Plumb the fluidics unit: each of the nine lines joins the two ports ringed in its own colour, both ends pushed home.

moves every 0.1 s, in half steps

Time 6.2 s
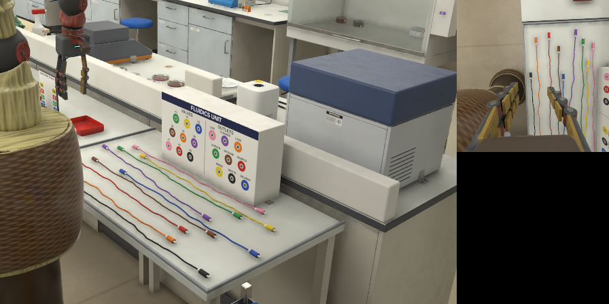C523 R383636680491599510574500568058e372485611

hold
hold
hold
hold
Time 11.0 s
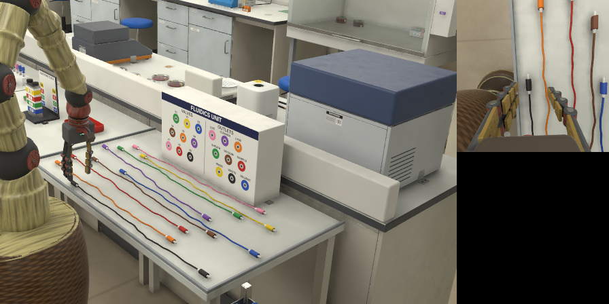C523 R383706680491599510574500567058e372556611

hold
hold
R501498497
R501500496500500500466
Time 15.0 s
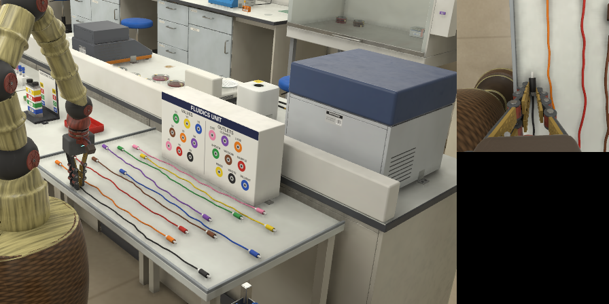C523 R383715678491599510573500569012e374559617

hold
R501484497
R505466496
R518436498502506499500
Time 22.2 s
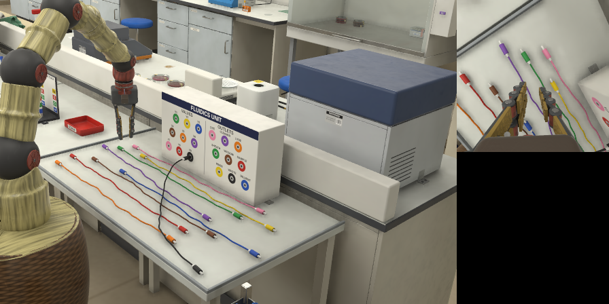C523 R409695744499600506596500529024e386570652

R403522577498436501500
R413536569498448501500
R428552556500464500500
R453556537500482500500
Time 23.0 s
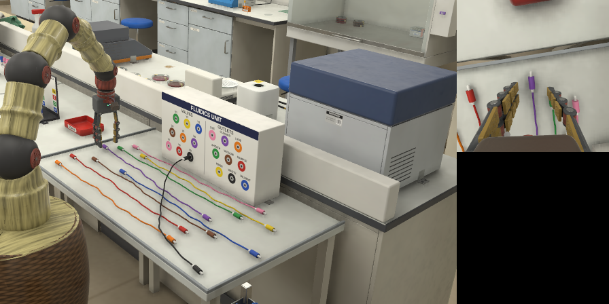C523 R390710759497600504581500559057e379583669

R501498497
hold
hold
hold
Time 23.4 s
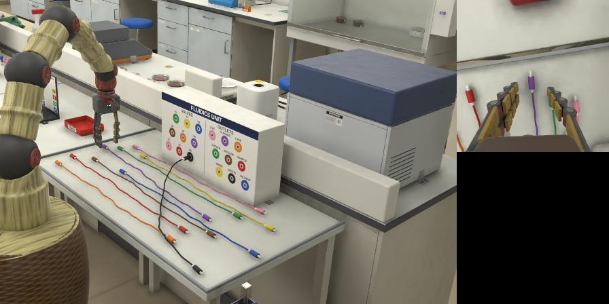C523 R390710759497600504581500559057e379583669

R501494497
hold
hold
hold
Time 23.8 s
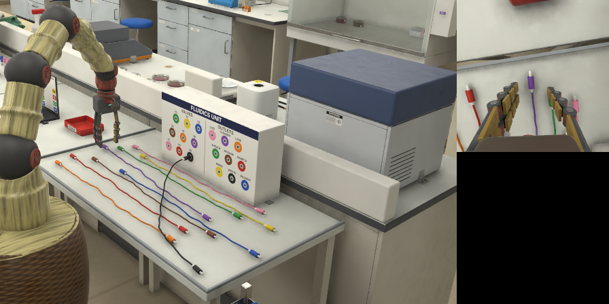C523 R391710759497600504581500559057e379583669

R499496496500498500467
R499498496
R499500496500498500500
R497500499502498499500
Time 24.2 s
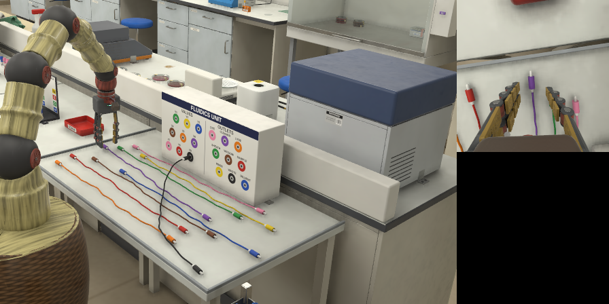C523 R390710759497600503580500560048e379583669

R497500499502496499500
R497500497
R497500497500496500500
R497500497
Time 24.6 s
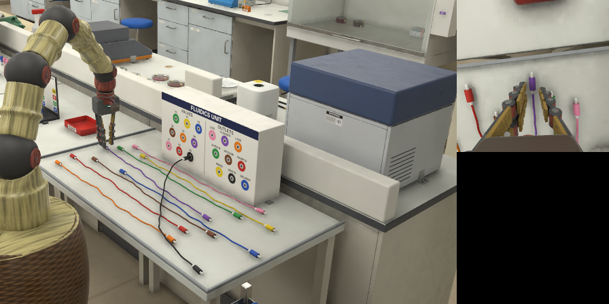C523 R390711759497600504578500562024e379583669

R499500496500498500500
R499504496
R499506498
R499508498
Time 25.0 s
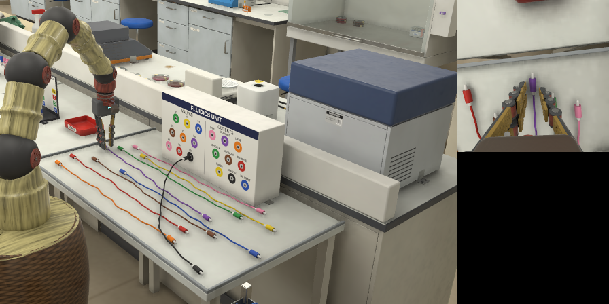C523 R389712759497600504578500562024e379584670

R501508497
R501506497
R499504498
R498502501
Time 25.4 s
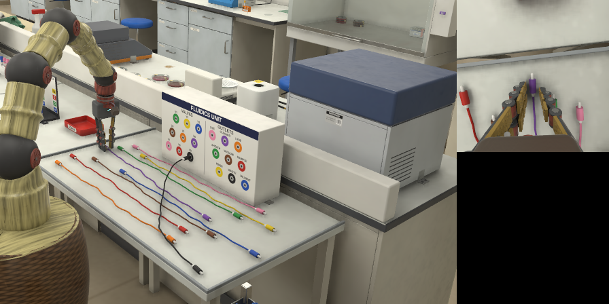C523 R389715759497600504578500562024e379585671

R496502501
R496502501
R498504501
R501496496
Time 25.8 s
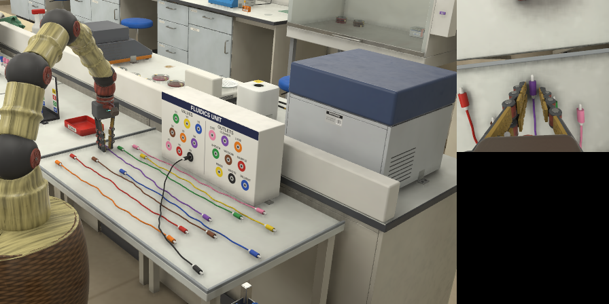C523 R389715760497600504578500563024e379586672

hold
hold
hold
hold
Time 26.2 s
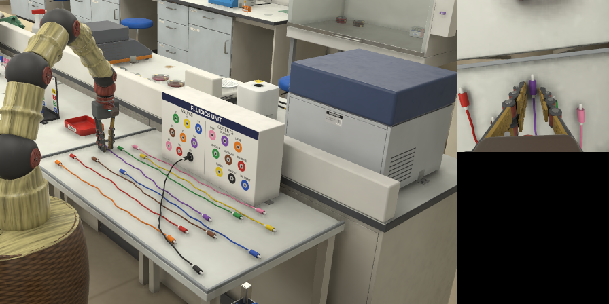C523 R389715760497600504578500562024e379586671

hold
R501498497501498502475
R501500497
R501500497502500499500
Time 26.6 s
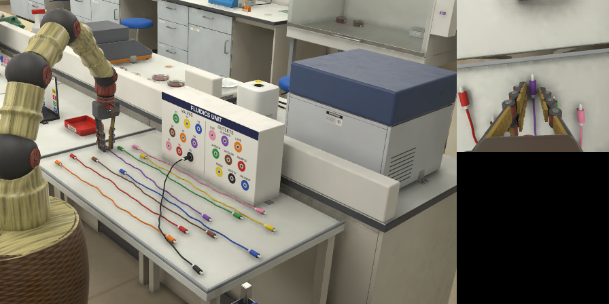C523 R389715760496600504578501563024e379586671

hold
hold
hold
hold
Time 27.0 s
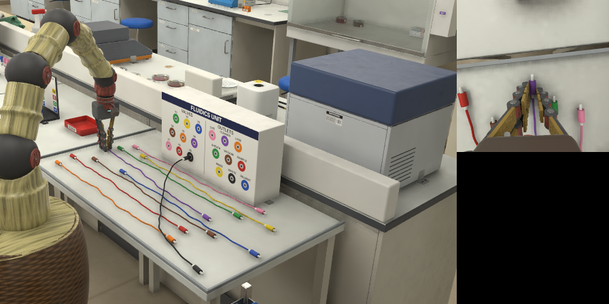C523 R389715760497600504578500563013e379586671

hold
R499498498
hold
hold
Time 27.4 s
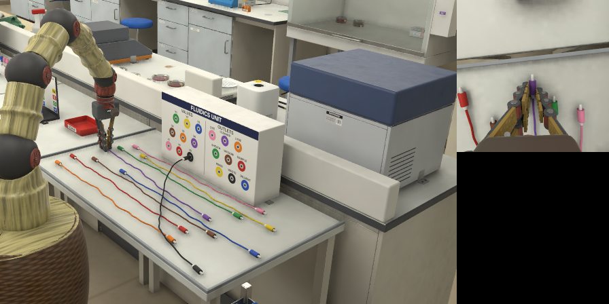C523 R389715760497600504578500563012e379586671

hold
hold
R503484495
R508468491500500500500
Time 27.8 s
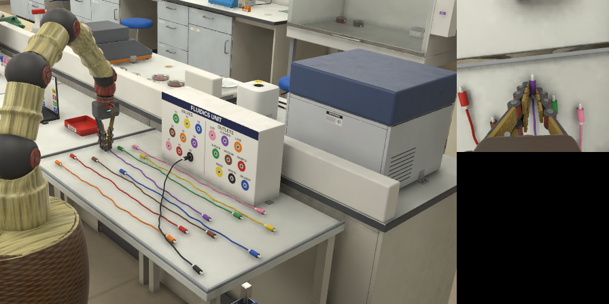C523 R390714759497600505578500563012e379585671

R525444475500504500500
R547434457500512500500
R570436439500532500500
R586450429498550501500
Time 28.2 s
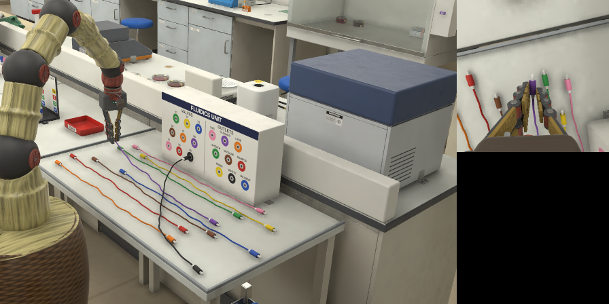C523 R400702750497600505587499550012e382577662

R592466423498560501500
R592474423498564501500
R592476423497566499500
R594474422497568499500
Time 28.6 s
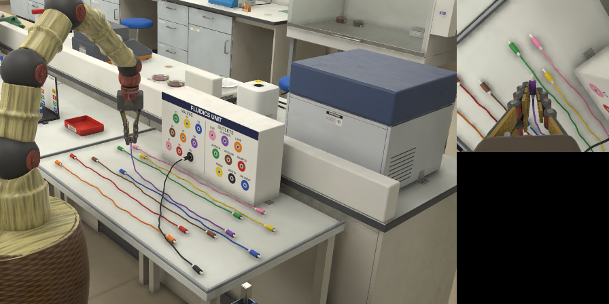C523 R420697735499600506600500507012e389570651

R596474422497568499500
R596476422500568500500
R594476422500566500500
R594476420497566499500
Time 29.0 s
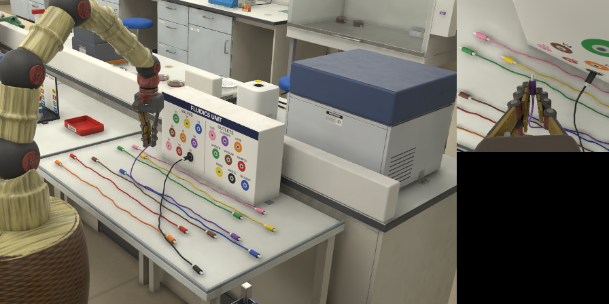C523 R439693720501600506592501461012e394566641

R594474422497566499500
R595474426499562498500
R597476438499546498500
R592480453497528499500
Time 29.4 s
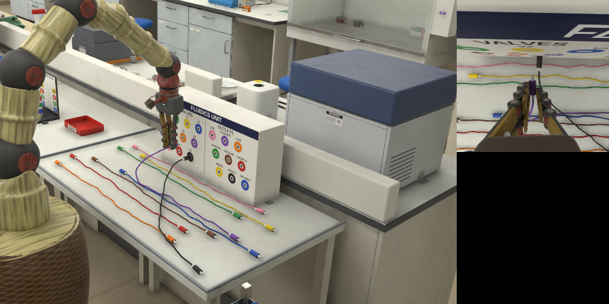C523 R459688706503600504571501429012e400564634

R570488477497512499500
R546492497
R518494504
hold
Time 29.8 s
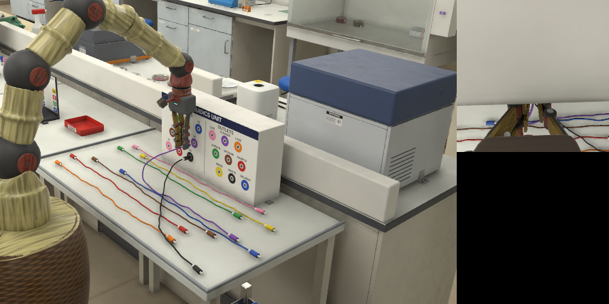C523 R467687706504600503569500427012e405566635

hold
hold
R501498497
hold
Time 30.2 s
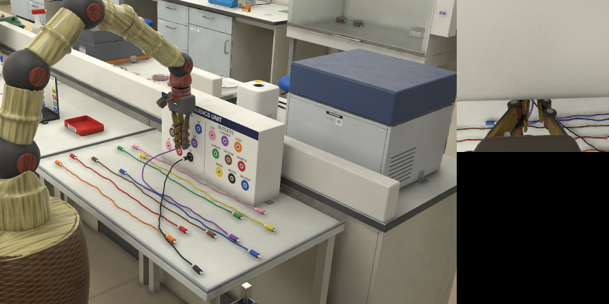C523 R467688706504600503569500427012e405566635

hold
hold
hold
R504496499
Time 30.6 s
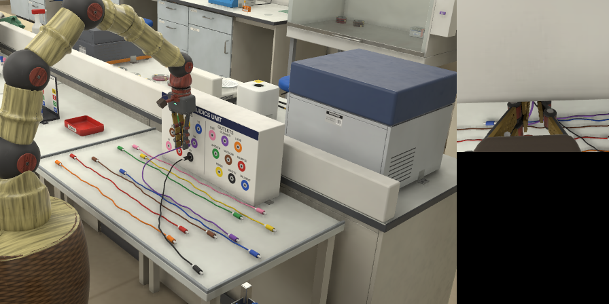C523 R467688706504600503569500427012e405566635

R507494502
R508494506
R508496506
R508498504
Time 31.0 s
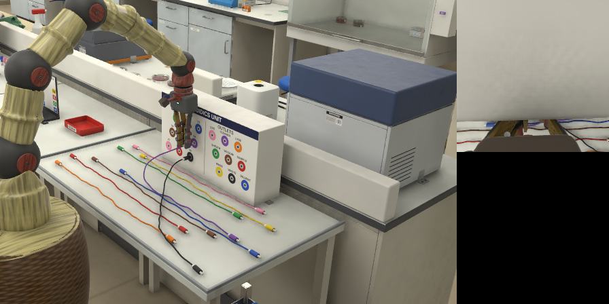C523 R469687707504600503569500427012e406566636

R507498502
R507496502
R506494504
R508496506502500499500
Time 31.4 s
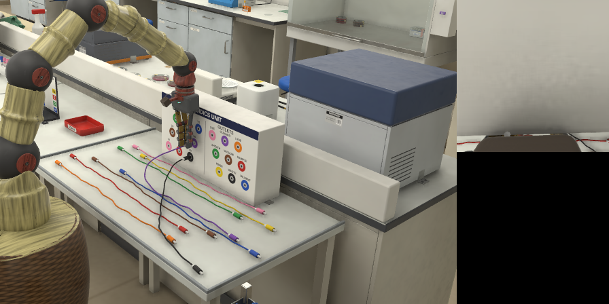C523 R470687708503600503569500427012e407567637

R511494507
R511494507
R511494507
R513494508503500497500
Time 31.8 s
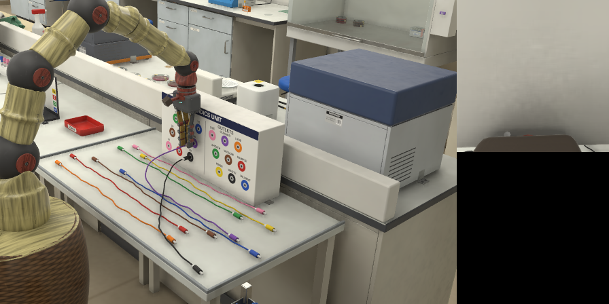C523 R471687709503600503569500428012e408568638

R514494510
R511496507
R502496499502502499500
R499496496
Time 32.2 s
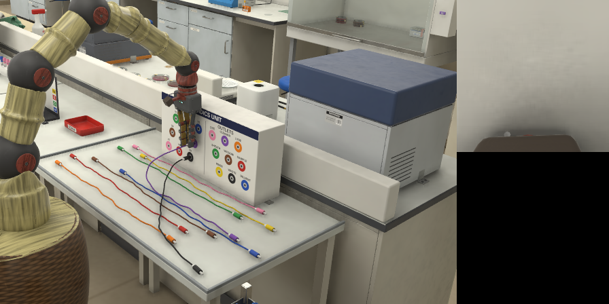C523 R471687710503600503569500428012e409568638

R498496494
R498496494500500500500
hold
hold
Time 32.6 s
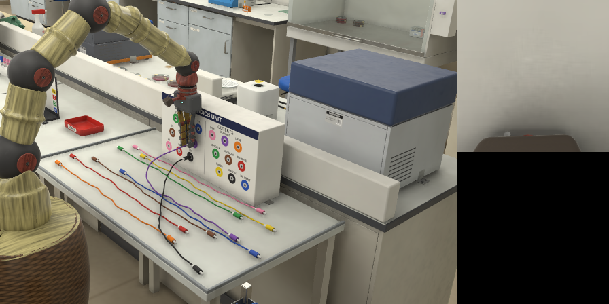C523 R471687710503600504569501428012e408568637

R498496494500500500513
hold
hold
hold
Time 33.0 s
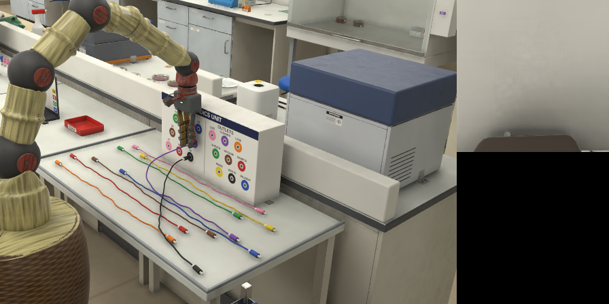C523 R471687709503600504569501428018e408568637

hold
hold
R500496500
R497486497
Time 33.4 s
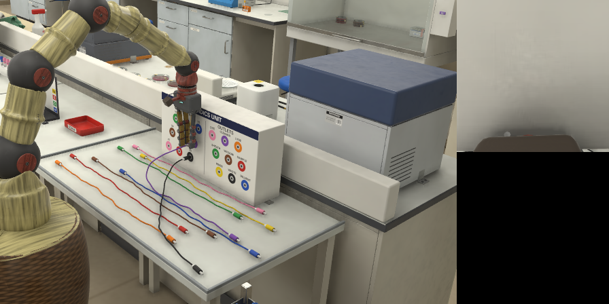C523 R471687709503600503569500428025e408568637

R492472494
R472452491500494500500
R447446488500484500500
R431462489499466498500
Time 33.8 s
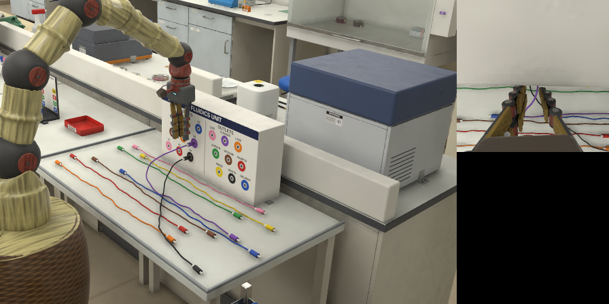C523 R464679708503600504574500433025e403563633

R423492492500450500500
R425518496498440501500
R429528494498438501500
R429530494501438502500
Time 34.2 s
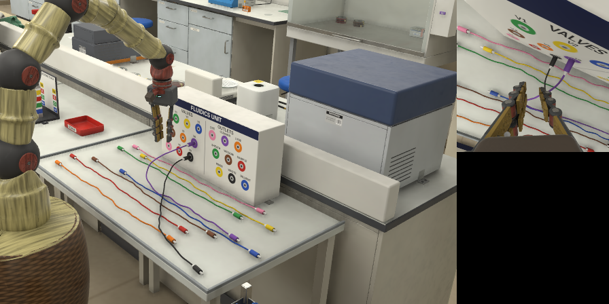C523 R449683707502600504595499469025e396560630

R429528496501438502500
R430530494500438500500
R431532496500438500500
R431532496501438502500
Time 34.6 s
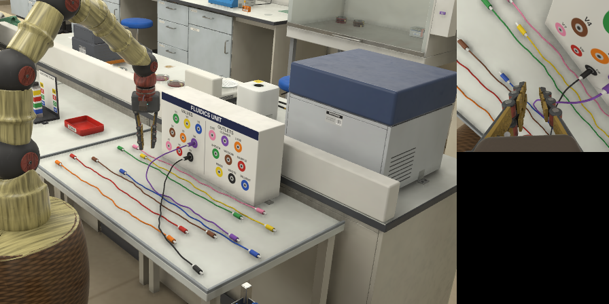C523 R434689706500600505599499513025e391560630

R434534497501438502533
R435538496501438502500
R439546495500440500500
R446558495500452500500
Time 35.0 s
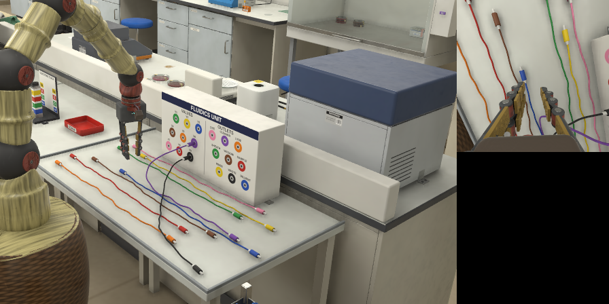C523 R421699706498600504585499553034e388561632

R454564496500468500500
R471556495501484502500
R486536496
R499514496
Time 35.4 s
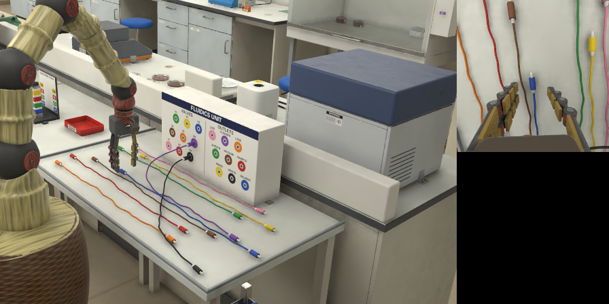C523 R416709706497600504579500562058e388565637

hold
hold
R499496498500500500500
R499496498500500500467
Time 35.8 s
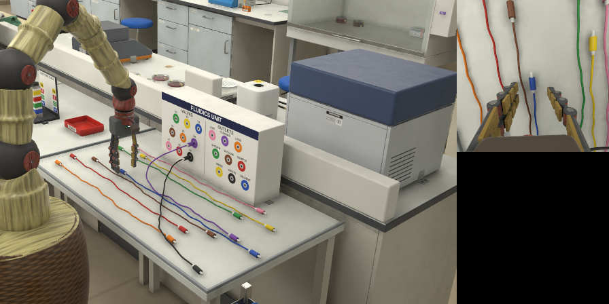C523 R416709706497600504579500562058e388565637

R499498498500498500500
R500500500500496500500
R500500500500494500500
R499500498
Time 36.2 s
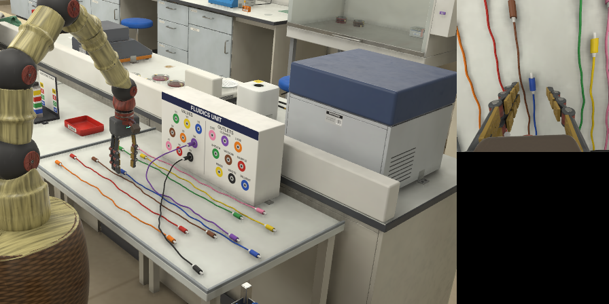C523 R416710706497600503577500564051e388565638

R499500498500496500500
R499502498500496500500
R499502498502494499500
R499502498503494501500
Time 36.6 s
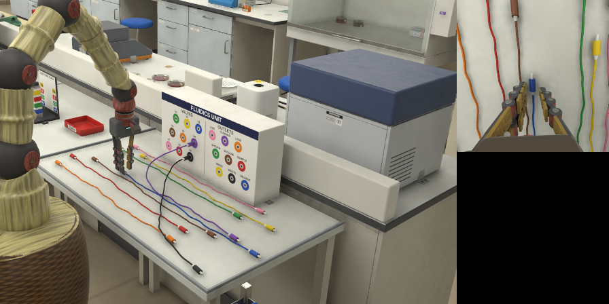C523 R416711706497600504575500566025e389566638

R499508498
R499514498
R502512499
R505502503
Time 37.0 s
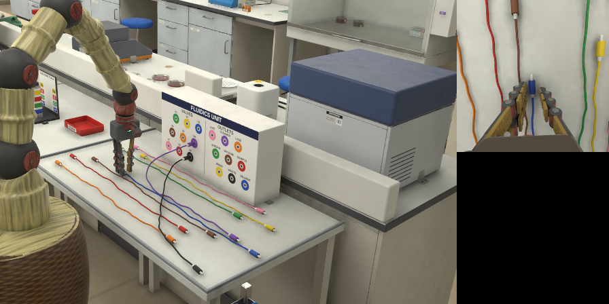C523 R417714707496600504574500567025e389567639

R508498504
R508498504
R504502501
R500506500
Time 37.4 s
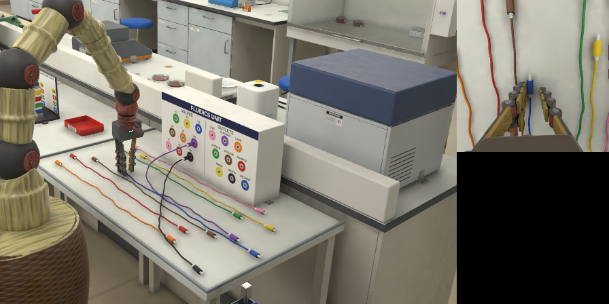C523 R418714707496600504574500567025e390568641

R499508498
R499506498
hold
R501502497500500500475
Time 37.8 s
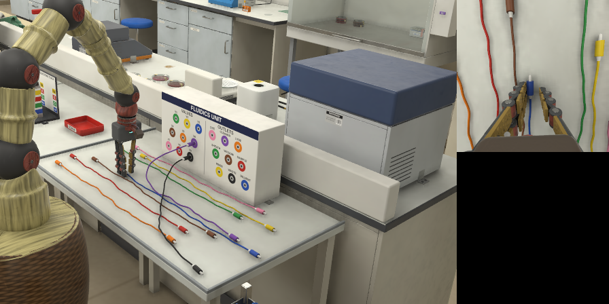C523 R418715708496600504574500567025e391568641

hold
hold
hold
hold
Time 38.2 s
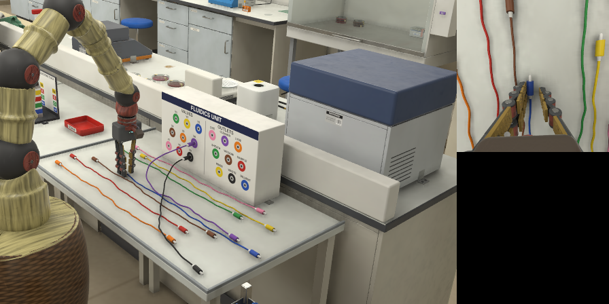C523 R418715708496600503574501567022e391569642

hold
R499502498
hold
hold
